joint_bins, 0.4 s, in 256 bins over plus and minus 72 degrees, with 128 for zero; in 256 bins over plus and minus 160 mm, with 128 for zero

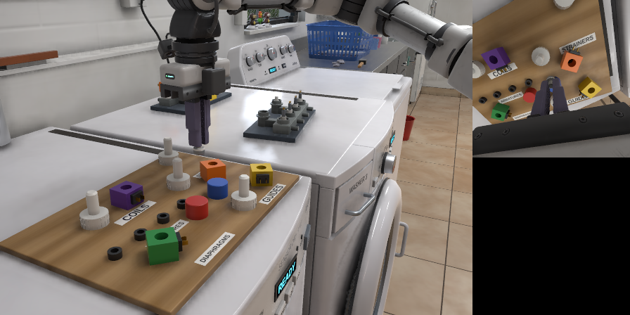R joints 34 110 -85 103 -69 90 80, 693 168 101, 0 0 -100, -17 -99 0, 7. Torso joints 688. Base. Camera 342 712 317, 43 -83 -36, -89 -46 0

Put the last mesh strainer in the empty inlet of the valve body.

151 124 132 132 126 131 104 0 128 128 128 128
